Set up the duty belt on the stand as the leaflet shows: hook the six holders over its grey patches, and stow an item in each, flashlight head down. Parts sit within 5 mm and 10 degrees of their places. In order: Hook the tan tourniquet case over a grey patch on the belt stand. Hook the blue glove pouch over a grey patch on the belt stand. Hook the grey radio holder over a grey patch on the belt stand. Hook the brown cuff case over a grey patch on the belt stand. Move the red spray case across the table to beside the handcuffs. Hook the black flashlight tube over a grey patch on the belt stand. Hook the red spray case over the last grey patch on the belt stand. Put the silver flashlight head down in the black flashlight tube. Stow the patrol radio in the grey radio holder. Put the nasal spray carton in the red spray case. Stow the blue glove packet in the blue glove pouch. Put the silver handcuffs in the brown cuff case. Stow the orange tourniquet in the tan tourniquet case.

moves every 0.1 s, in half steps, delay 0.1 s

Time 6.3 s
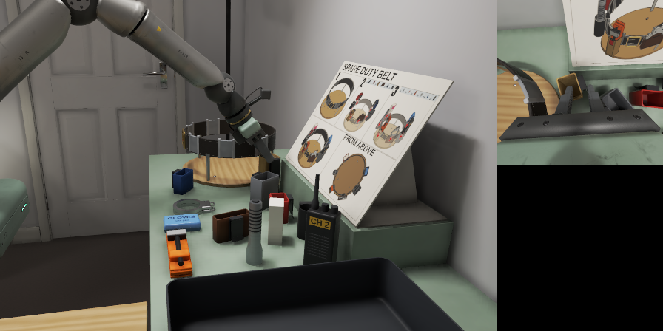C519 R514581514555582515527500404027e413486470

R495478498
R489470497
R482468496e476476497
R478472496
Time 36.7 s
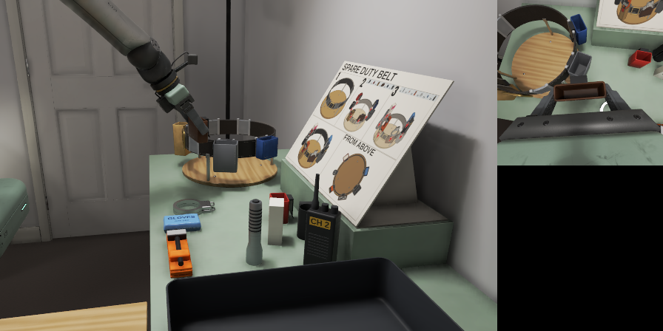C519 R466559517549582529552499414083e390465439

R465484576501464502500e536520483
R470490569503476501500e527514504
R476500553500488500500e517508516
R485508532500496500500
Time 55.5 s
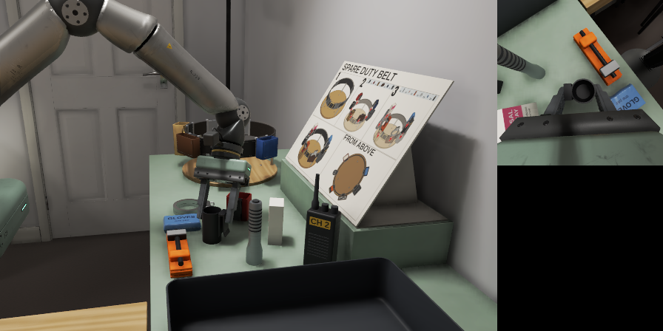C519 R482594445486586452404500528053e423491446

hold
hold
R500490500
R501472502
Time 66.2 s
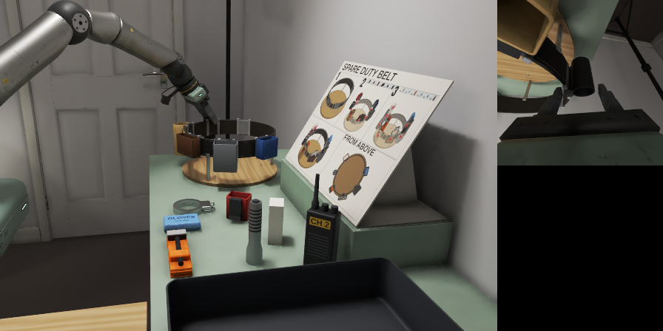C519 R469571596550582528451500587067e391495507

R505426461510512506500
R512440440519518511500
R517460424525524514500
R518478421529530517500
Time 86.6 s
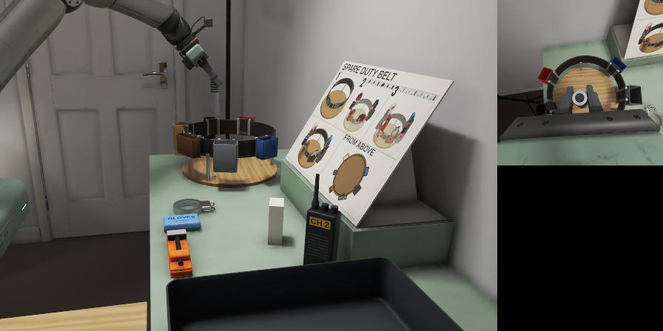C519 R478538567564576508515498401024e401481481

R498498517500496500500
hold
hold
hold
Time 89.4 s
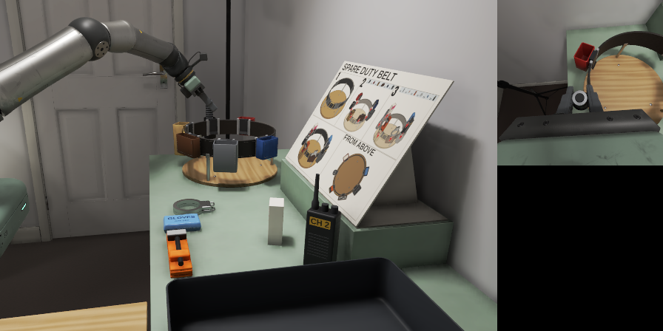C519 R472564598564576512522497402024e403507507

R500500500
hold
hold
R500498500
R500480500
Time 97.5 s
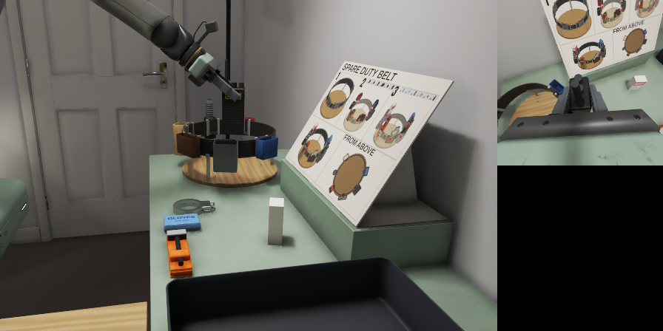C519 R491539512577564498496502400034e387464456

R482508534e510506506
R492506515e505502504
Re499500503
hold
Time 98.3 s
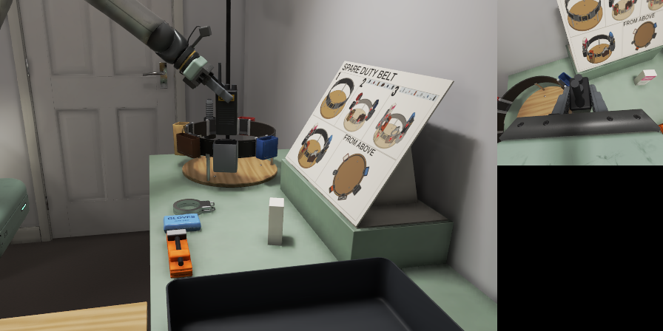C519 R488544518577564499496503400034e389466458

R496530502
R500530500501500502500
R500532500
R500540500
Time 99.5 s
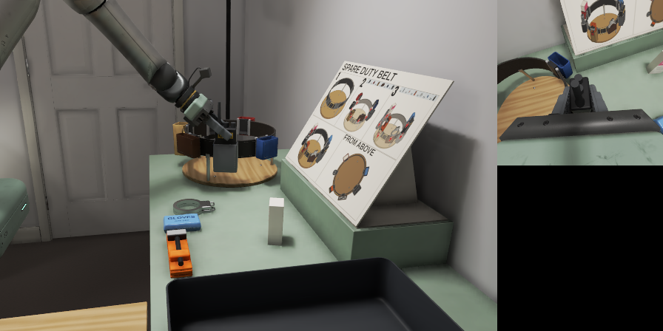C519 R488567519576565499496503400034e398472464

R500502500500500500514
hold
hold
hold
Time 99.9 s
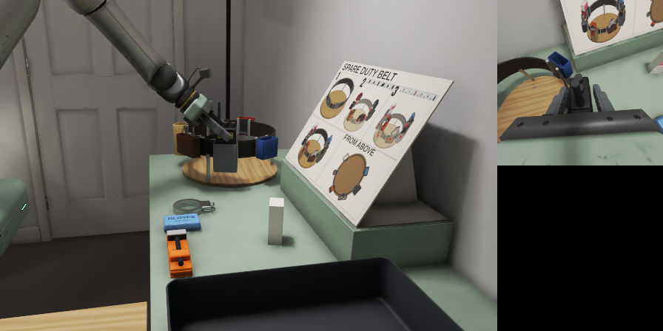C519 R488567519576564499496503400048e399473465

R500488500
R500468500
R499444498
R501420497
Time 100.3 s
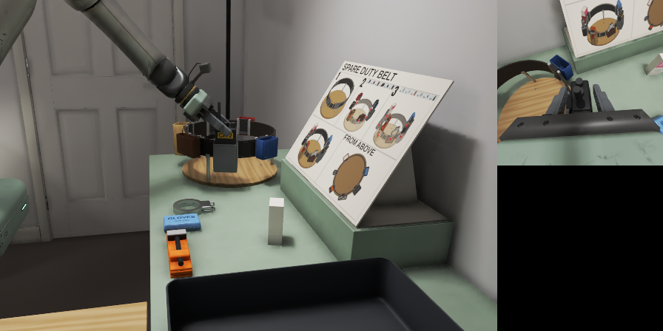C519 R488560518576565499496503400048e395470463

R503408489499500498500
R508408476500502496500
R514430457500502496500
R520468434498502496500
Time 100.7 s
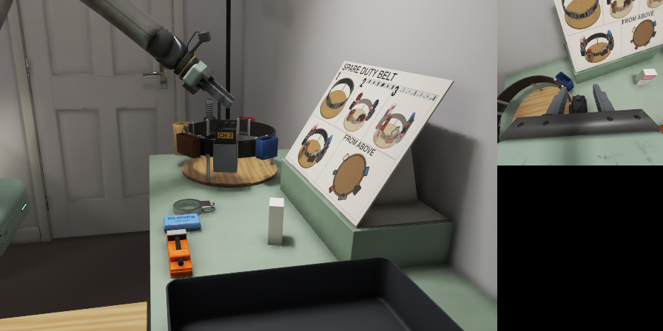C519 R490541513578563498495503400048e386464457

R526504415499502494518
R530530401498502492500
R531548394498502492500e510500475
R531556394498502492500
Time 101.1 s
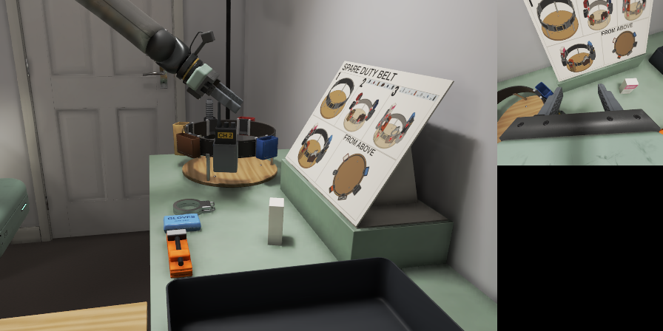C519 R496546492581558496494502400066e385463452

R532560391498502492500
R531562394498502492500
R533564398498504492500
R533566402498504492500
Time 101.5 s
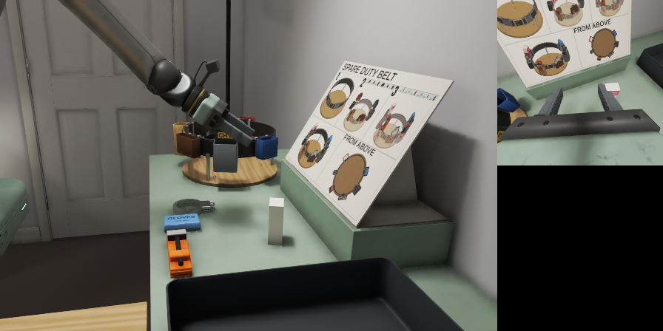C519 R503560468584553493492501400066e394467445

R531562412499502494500
R528556427
R523546448499500498500
R518534468499500498500
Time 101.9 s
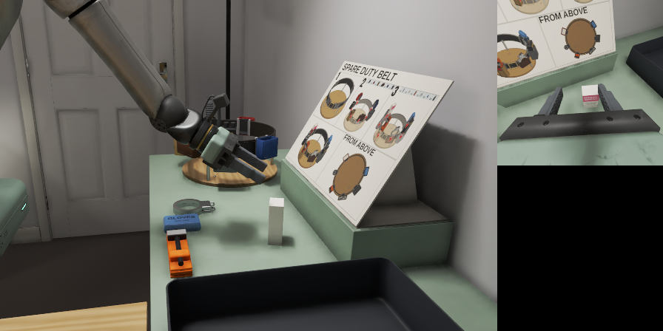C519 R509573452586551492491500400066e405474436

R511520483
hold
hold
hold
hold
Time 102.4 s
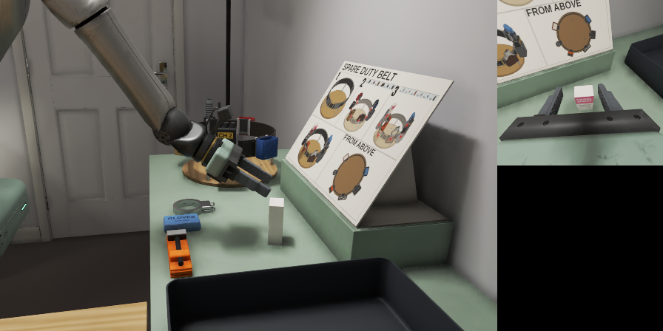C519 R511576449586550492491500400066e407476434

R510516493
R519532488e530528480
R526544489
R526544493
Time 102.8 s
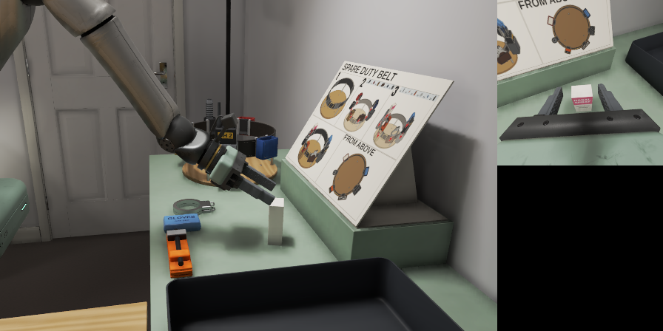C519 R515582447586550492491500400066e413481431

R520538499
R515526499
R509512500
R503506501499500498460
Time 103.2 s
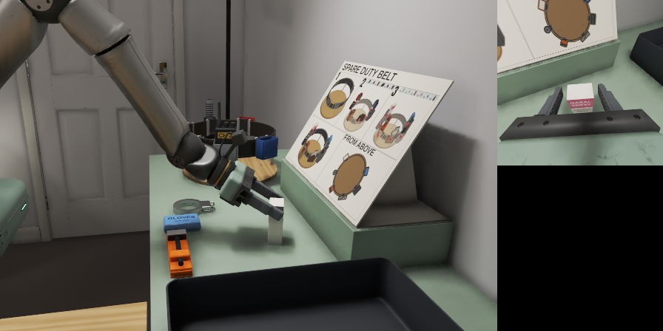C519 R518588447586550492491500400066e418486430

R500502500500500500460
R500502500500500500460
R500502500500500500490
R500502500500500500490
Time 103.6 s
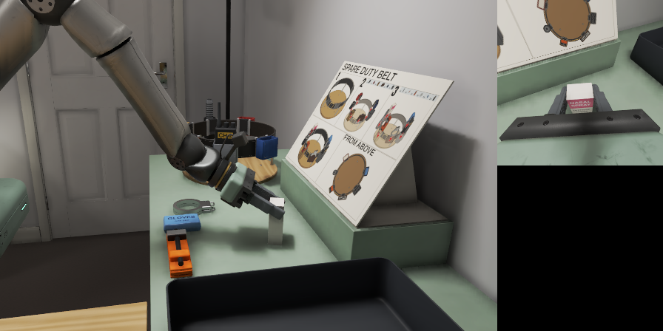C519 R518588447586550492491500400043e418486430

R500502500500500500490
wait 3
R500480500
R500456500503500501500
R499432507509504500500
R498422514518506500500
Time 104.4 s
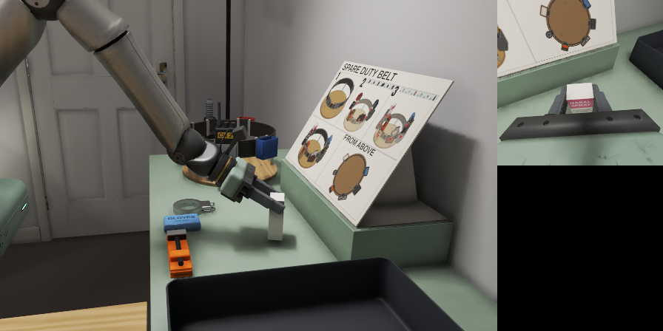C519 R518582447586550492490502400043e413481431

R497420529531510500500
R497424538543516500500
R496438545549518504500
R496454549552520505500
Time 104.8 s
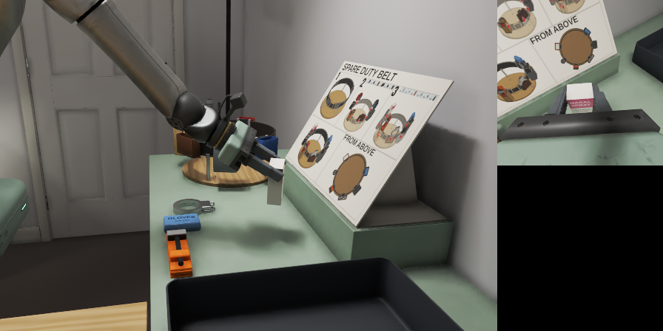C519 R517565454585552498481528406043e403473432

R495464552555522506500
R494472555557522506500
R495478552557522506500
R496482549556524509500
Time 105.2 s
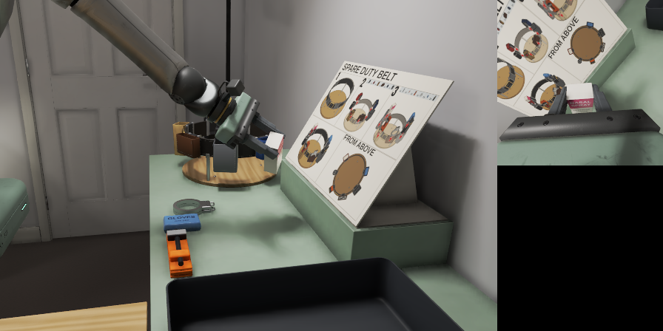C519 R516557466583555507464563431043e401471432

R495482552557524511500
R494484555556524512500
R495486552555524515500
R494488555555524515500
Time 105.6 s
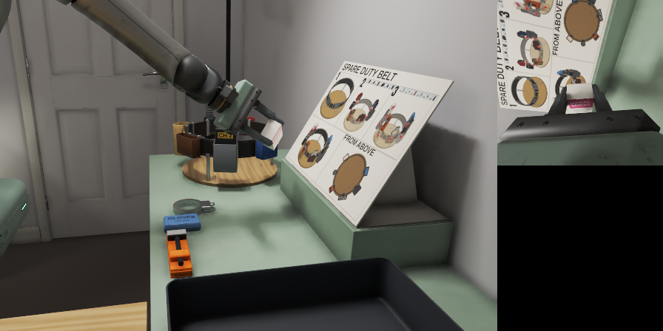C519 R515554478580557516448581472043e401471432

R493488553553524515500
R494488550551524516500
R494490546544520516500
R496492536537516515500
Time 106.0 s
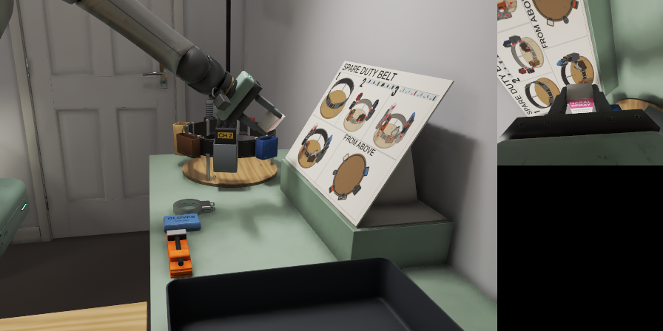C519 R514551489577559524437576515043e402472432

R498494526528512510500
R498496519517508507500
R500498509508504503500
R499500503503502501500
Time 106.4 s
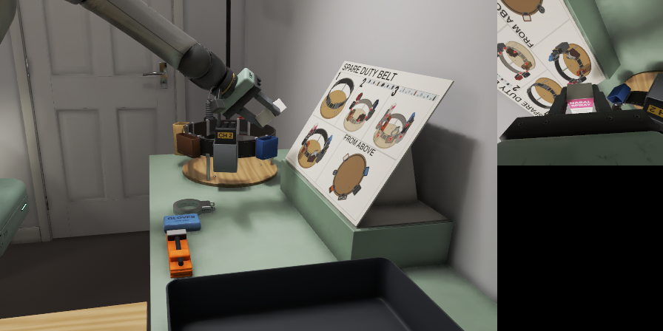C519 R513550495575560529434567534043e403473432

hold
hold
R499498507508504503500
R498496517517510507500
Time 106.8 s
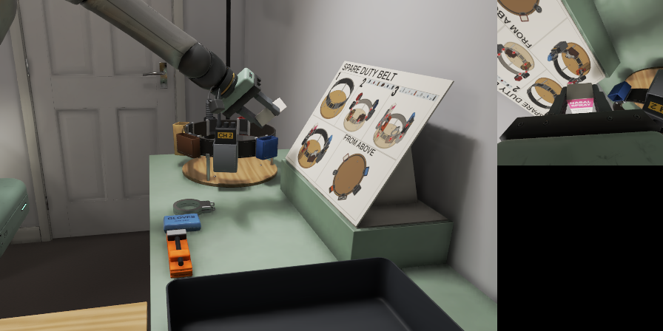C519 R513550495575560529434566536043e403473432

R499496528526514511500
R496494536533516517500
R495492543541520522500
R493490548546524524500e516512496
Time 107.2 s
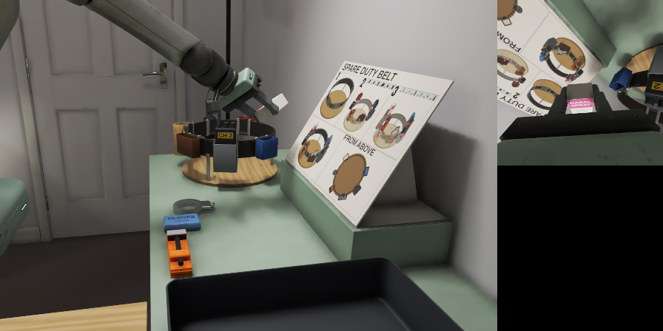C519 R512549502572560534433548557043e405475432

R493490553547526525500e517514498
R494490550548526527500e517514502
R493490553546526528500e518514504
R493492553544526529500
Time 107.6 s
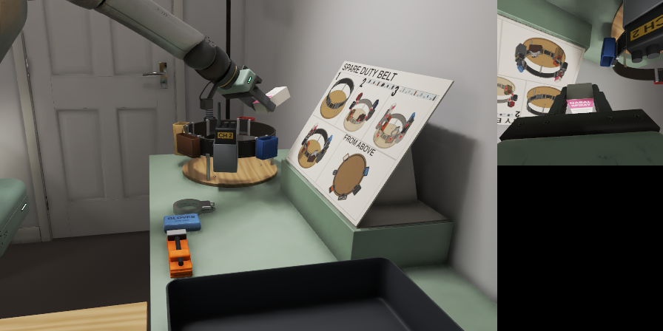C519 R511546513567561542442509581043e409478432

R493490553545524531500
R493492551543524532500
R494492550542526533500
R493492553542526533500
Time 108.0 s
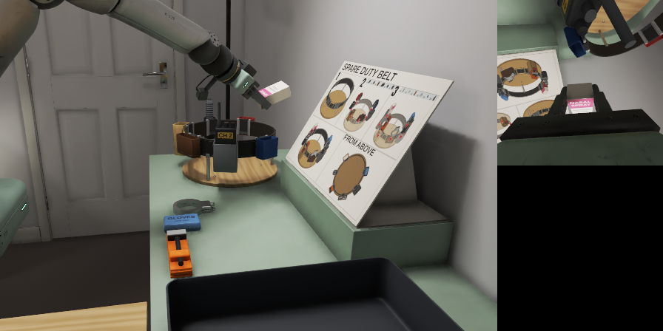C519 R510544525561561550462468587043e413481435

R493492551542526533500
R493492551541526535500
R493492553540524538500e523522513
R493492553538524539500e523522513
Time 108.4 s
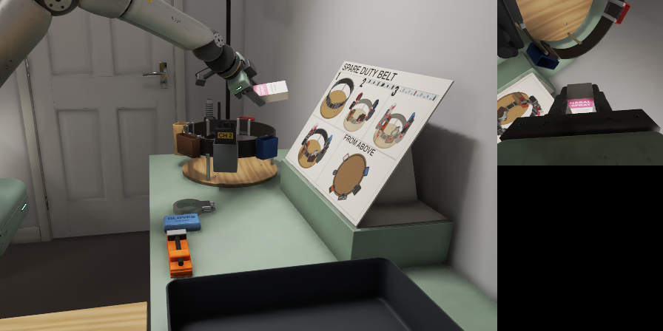C519 R508543537556560557492435576043e417484439

R494492550535526538500e519518519
R493492551535526538500
R493494551536524540500
R493492551535524543500
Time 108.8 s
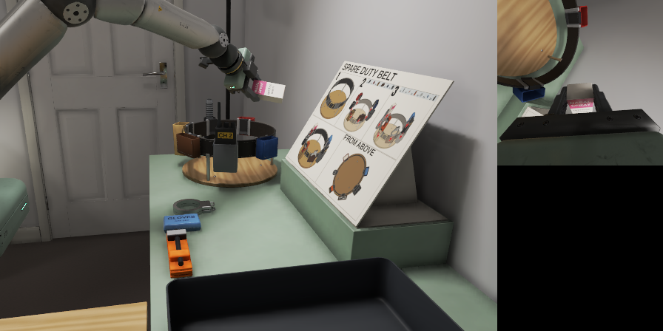C519 R506541548549559564528420553043e421488444

R493494551534524543500
R493494551531524543500
R493494551532524544500
R493494551530524545500
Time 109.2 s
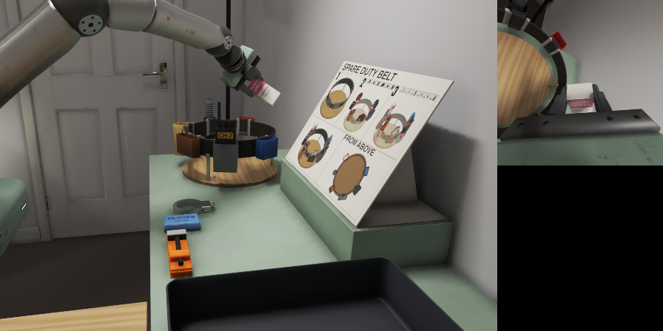C519 R505540560542558570563426524043e424493450

R494494550527524544500
R494496550526522543500
R493494544522518538500
R494496537516514532500
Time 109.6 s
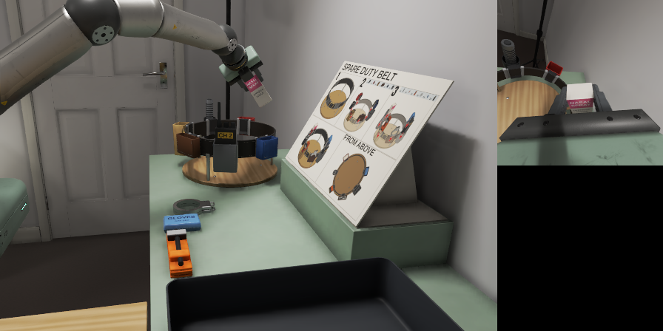C519 R503539571535556575587450497043e426497458

R495498530514510522500
R498500519507508514500
R499498507504504507500
hold
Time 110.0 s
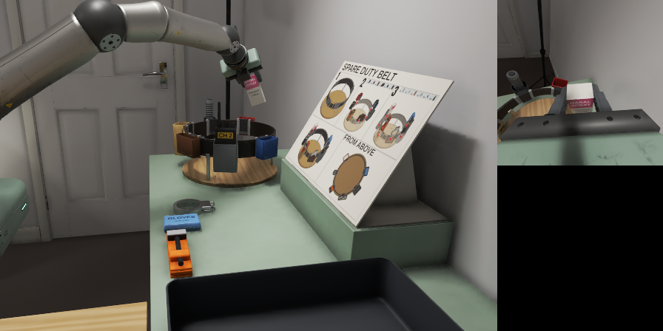C519 R503538577532555577593465487043e426499462

R500500500
hold
hold
hold
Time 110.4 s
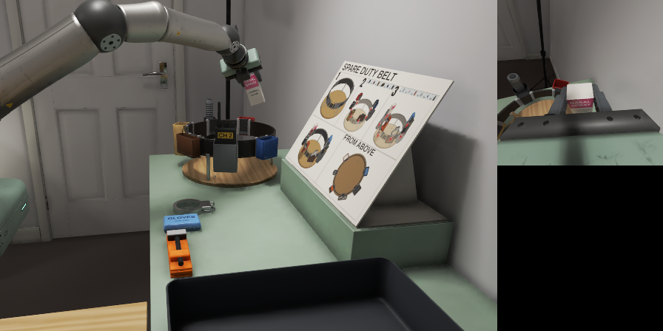C519 R502538577532554578593465487043e426499462

R499500512504504507500
R498498526507508519500e506518520
R493500544511512526500
R494502559516514530500
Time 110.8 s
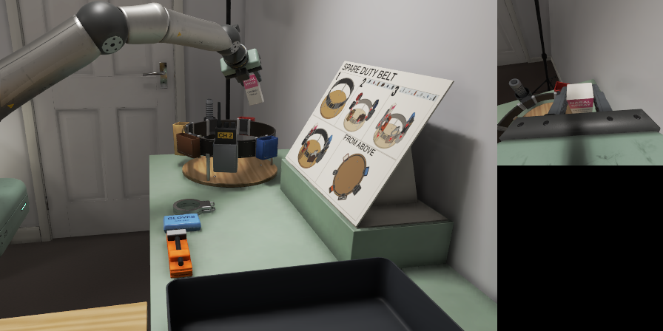C519 R502538581530554578595475481043e427502466

R490510577516514530500
R491522583512512528500
R493534569506506517500
R495544547503502505500
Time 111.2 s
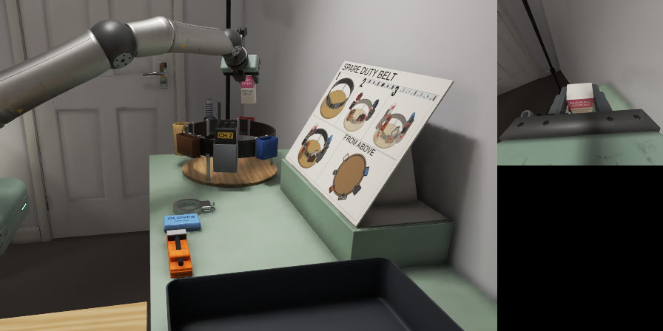C519 R500541598525553581596498471043e426513482

R498546526503502501500
R497546513
R499540503
R502532499
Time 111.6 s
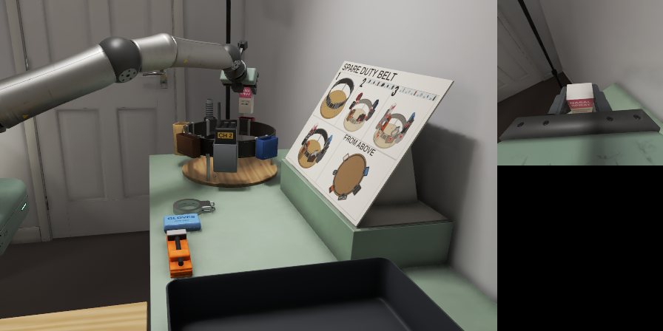C519 R499552603525552582596500470043e427517485

R500530500
R500534500
R500540500
R500548500
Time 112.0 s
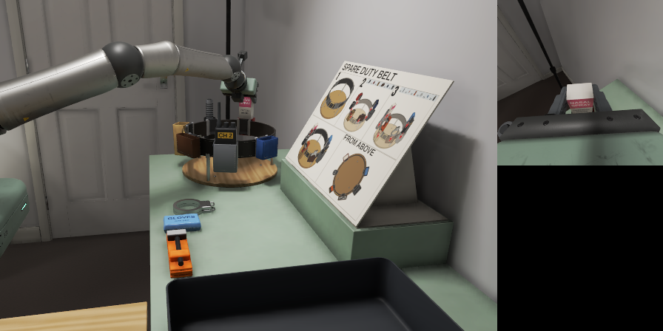C519 R500559603525552582595500470043e429520484

R500544500
R500530500
R500514500
R500506500
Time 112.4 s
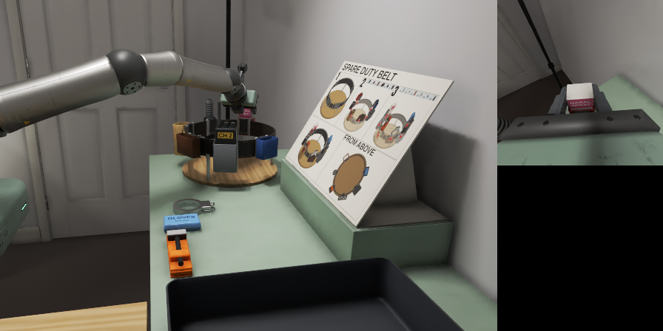C519 R499567603525552582596500470043e430523484

hold
hold
R500502500498500501515
hold
hold
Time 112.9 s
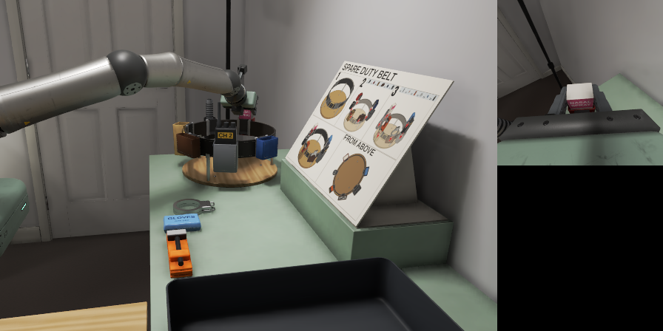C519 R500568603525553581596500470058e430523484

hold
R499488498
R497470495e501486488
R497446490
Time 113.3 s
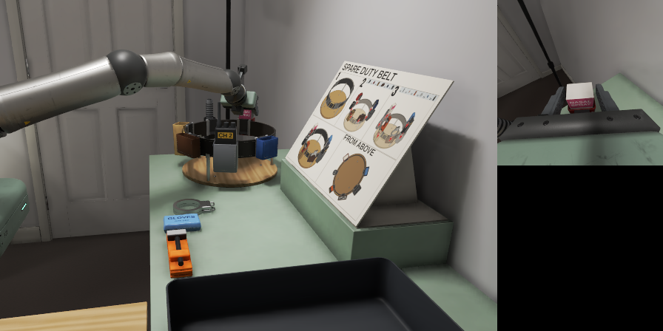C519 R499566603525553581595500470058e430522483

R497426486497500499500
R492414471492500497500
R485410449485500497500
R480424427477498494500
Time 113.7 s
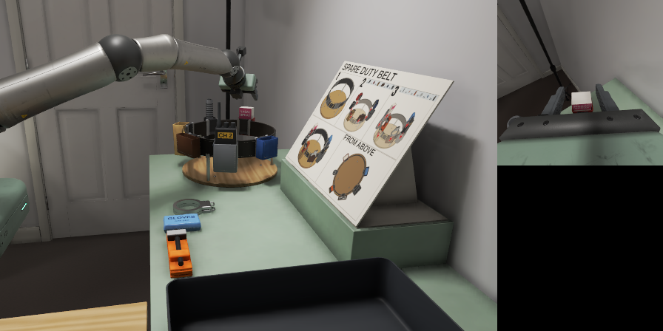C519 R498549597526556579595497470058e426508479

R477448411471498492500
R476472400468498494500
R473486395463496494500e462430452
R471494396461496495540e460440458
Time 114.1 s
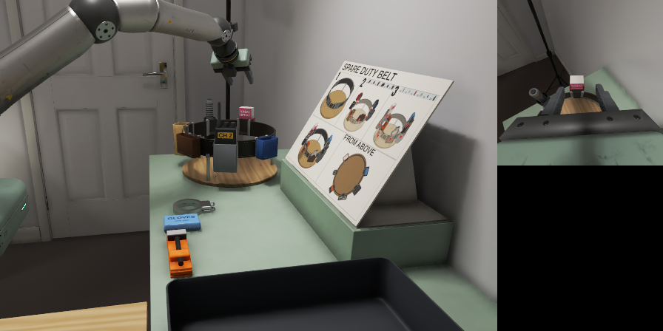C519 R493538577529570565595486474058e417489468

R471498396461496495540
R470502394461494495526
R472506393462494497500
R472506393463494499500
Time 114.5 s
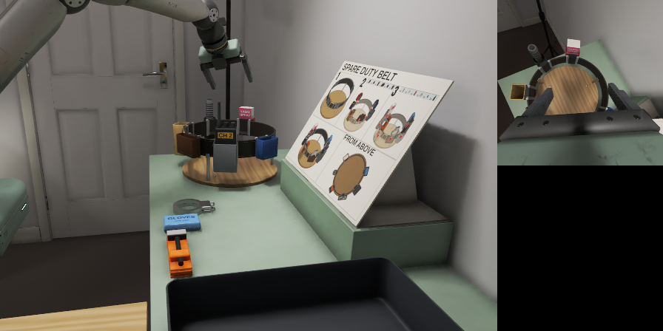C519 R486538553530585544595475483103e407477460

R472508393462494500500
R469510392460492500500e465470475
R469510392461492502500e467474474
R470512394463492503500e465476480
